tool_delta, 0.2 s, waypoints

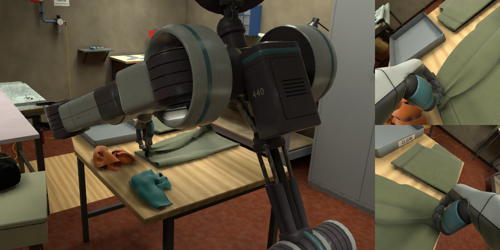R 117 594 1852, 16 95 -25, -54 30 78, 0, tips 23 54 151, 30 71 155, 7 65 152. L -165 604 1522, 17 96 -24, 54 -29 -79, 0, tips 24 -52 151, 31 -70 155, 6 -65 152. Base. Camera 1372, 1 31 95, 100 -3 0

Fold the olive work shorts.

R500504509500500500500t502524489i498479492m500494497 L500499505500500500500t501476489i497519492m500504498
